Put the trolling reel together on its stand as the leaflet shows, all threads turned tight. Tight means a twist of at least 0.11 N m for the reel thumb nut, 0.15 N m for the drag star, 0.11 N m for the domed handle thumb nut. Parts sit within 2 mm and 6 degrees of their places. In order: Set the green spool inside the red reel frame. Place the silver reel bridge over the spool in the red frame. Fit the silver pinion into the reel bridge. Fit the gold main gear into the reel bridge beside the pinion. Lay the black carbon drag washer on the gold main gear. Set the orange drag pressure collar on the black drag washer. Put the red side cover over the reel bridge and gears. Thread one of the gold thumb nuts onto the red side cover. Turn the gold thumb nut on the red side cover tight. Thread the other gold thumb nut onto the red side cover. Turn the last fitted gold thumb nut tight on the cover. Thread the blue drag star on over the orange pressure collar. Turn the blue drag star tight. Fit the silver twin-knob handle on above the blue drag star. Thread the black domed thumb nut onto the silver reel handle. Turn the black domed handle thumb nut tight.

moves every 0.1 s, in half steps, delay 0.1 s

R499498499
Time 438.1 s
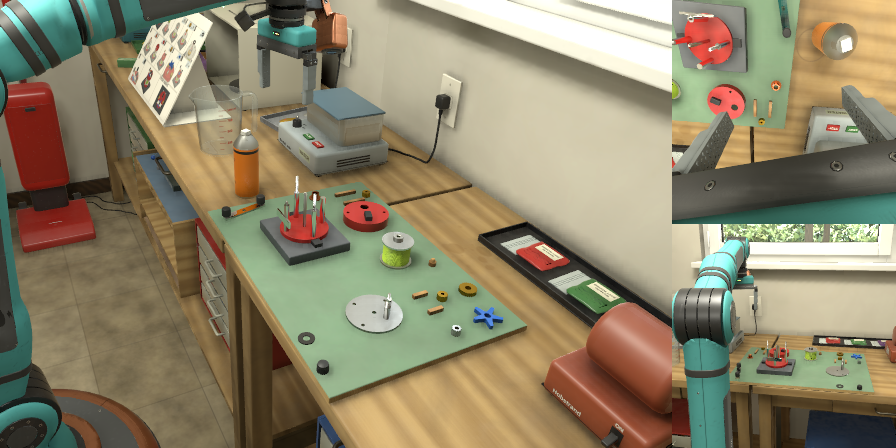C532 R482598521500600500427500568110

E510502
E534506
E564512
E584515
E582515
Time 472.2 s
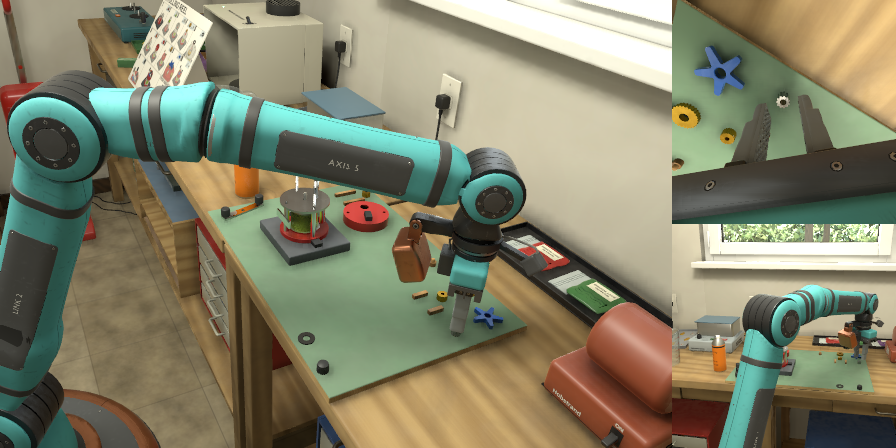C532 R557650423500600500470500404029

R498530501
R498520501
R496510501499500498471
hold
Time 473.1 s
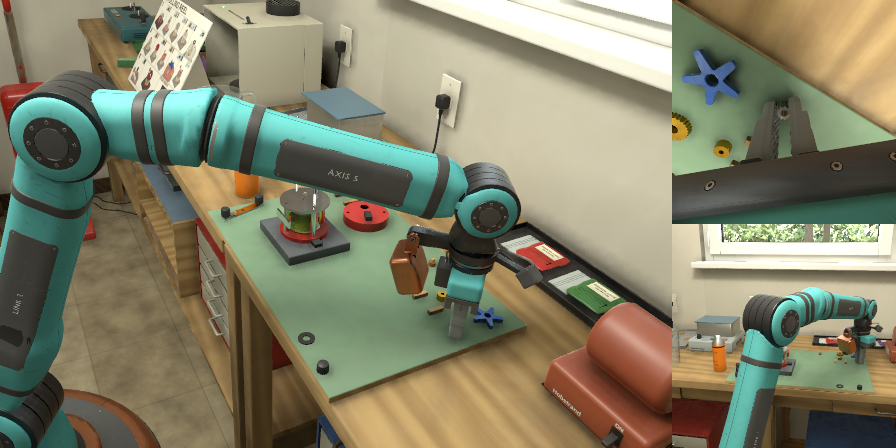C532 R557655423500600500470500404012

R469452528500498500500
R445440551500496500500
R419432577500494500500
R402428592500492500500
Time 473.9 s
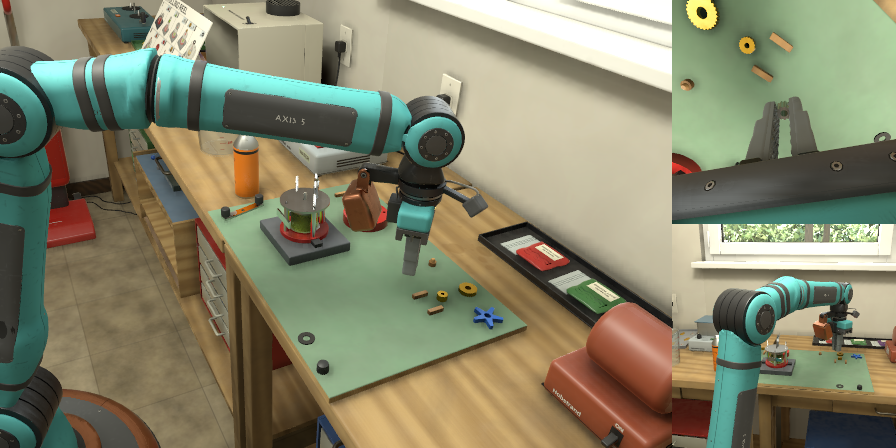C532 R537638443500600499475499403012

R387428608502492500500
R388428607502492500500
R387428608502492500500
R388428608502492502500
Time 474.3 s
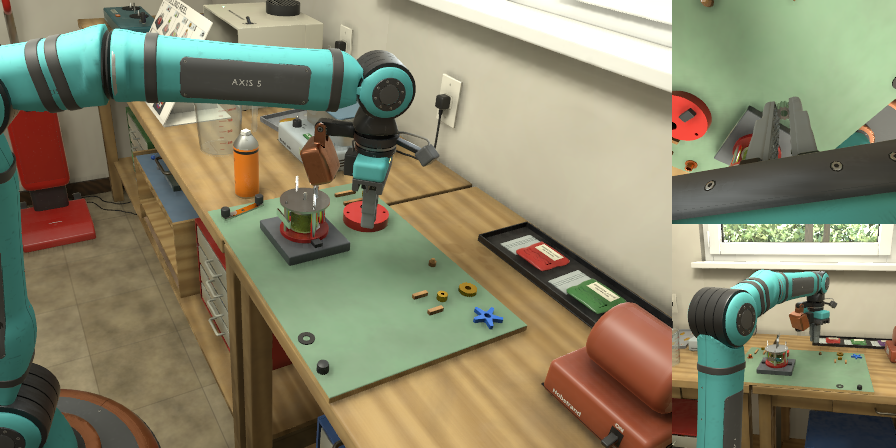C532 R520627460501600500479500402012

R389428606500492502500
R391434602500492502500
R403456591500492500500
R419488575
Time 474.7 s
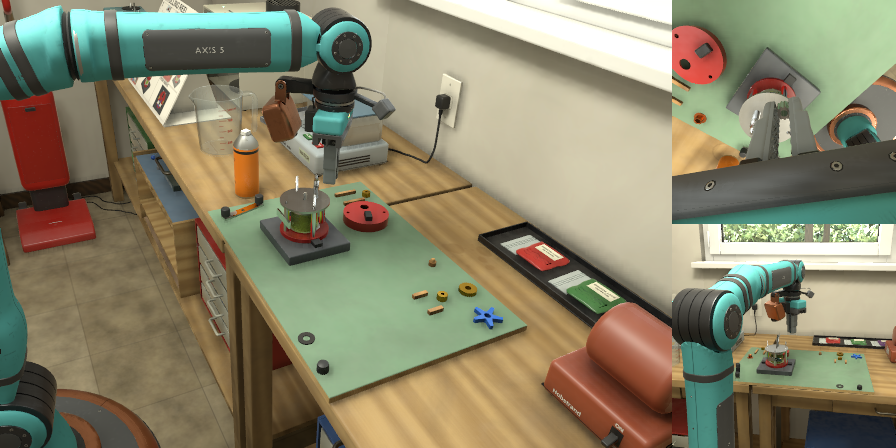C532 R504617476500600499484499401012

R443532552502496500500
R466568531
R484576514502498502500
R493564507
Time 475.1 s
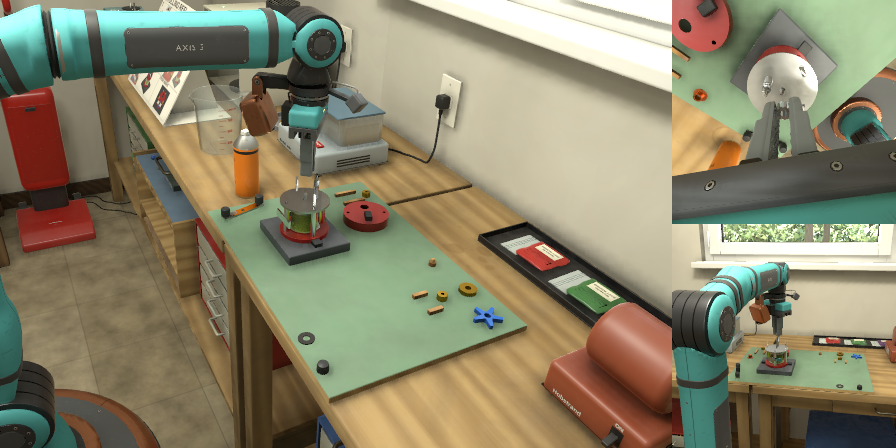C532 R495621484500600500486500401012

R496540503
hold
hold
hold
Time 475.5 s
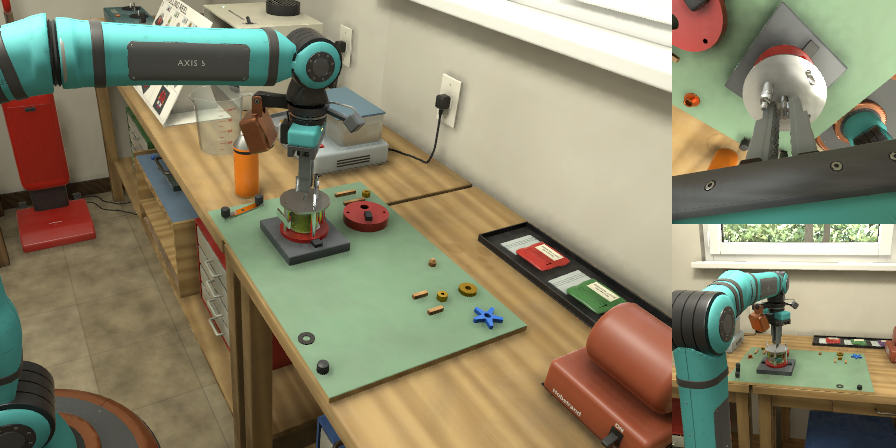C532 R495628485500600500486500401012

R498498498
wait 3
R498502498
R498508498
R498514498
R498518500
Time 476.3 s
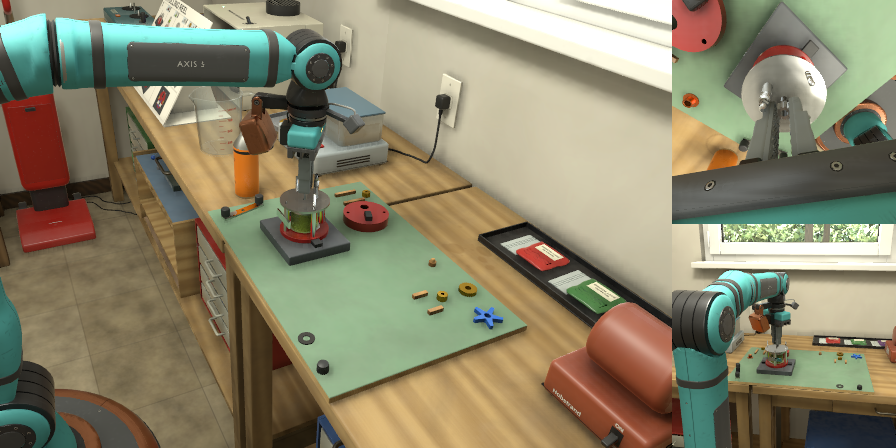C532 R495629484500600500486500401012

R498518500
R496518501
R498512498
hold
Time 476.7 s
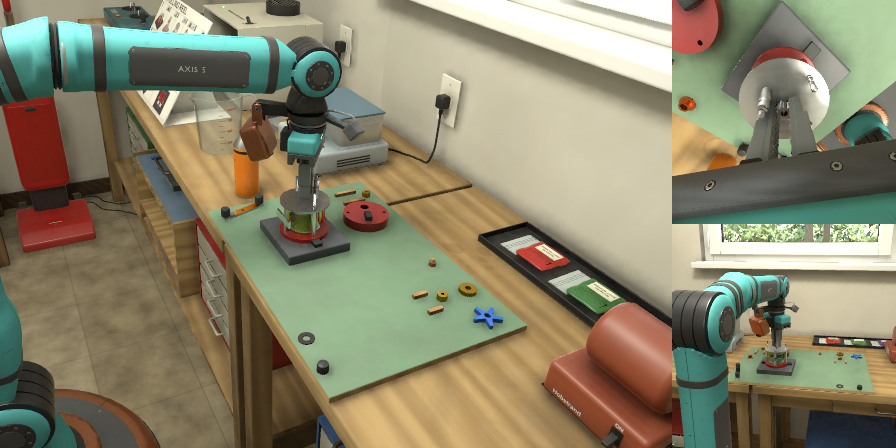C532 R495632484500600500486500401012

hold
hold
hold
R496498501500500500510
R496496501500500500509
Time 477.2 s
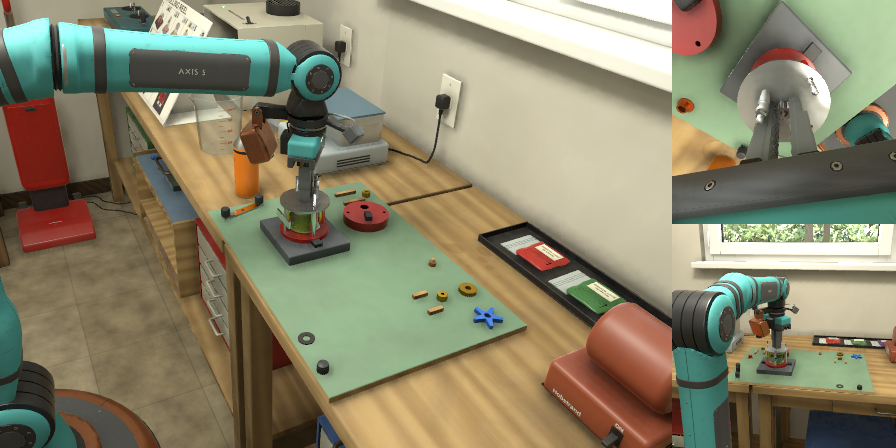C532 R495633484500600500486500401012

R496484501
R498466500
R498430500
R500400498
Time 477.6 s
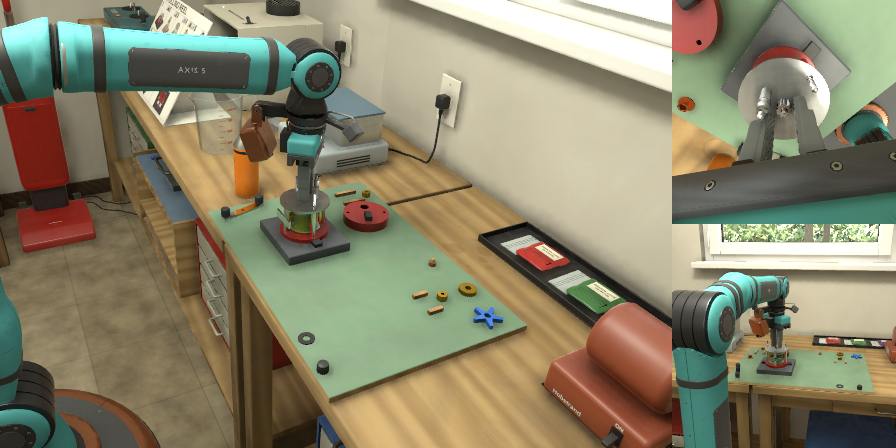C532 R495631485500600500486500401021

R503380495
R515382492500500500525
R538416481
R564460469
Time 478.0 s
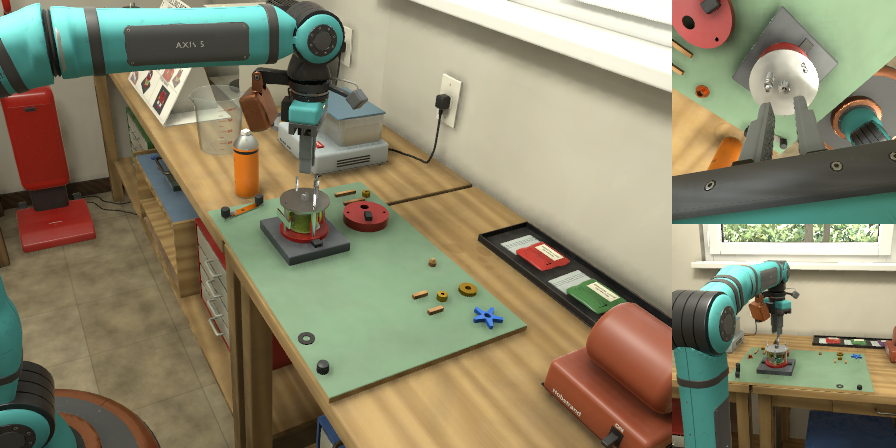C532 R495616484500600500486500401021

R593510455
R615544444
R627564438
R634572433
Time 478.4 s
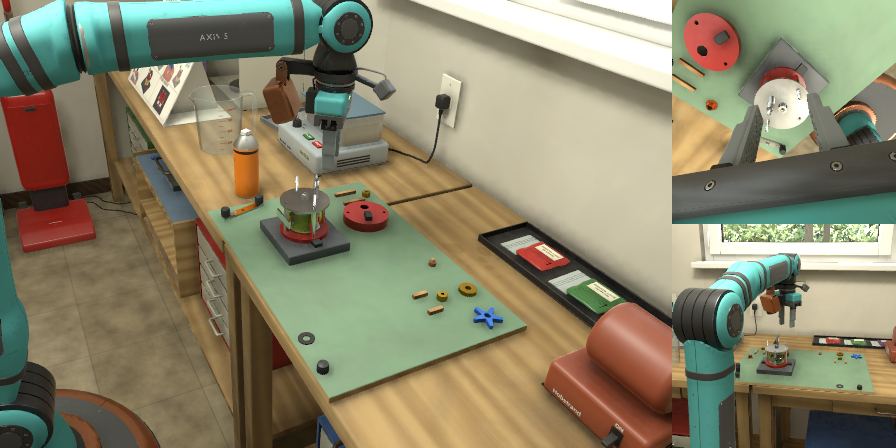C532 R508613479499600501486500401046

R634574433
R636576433
R636576433
R636576433
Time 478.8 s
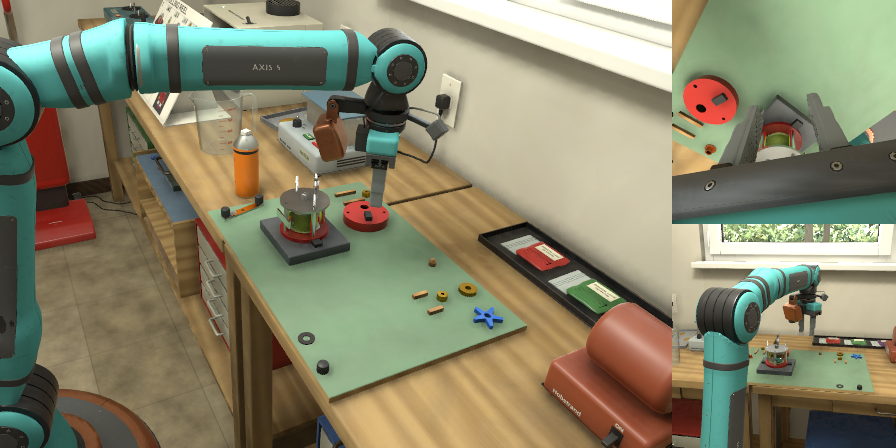C532 R529625469499600501486501401046

R636576433
R634574433
R627574438
R613570444
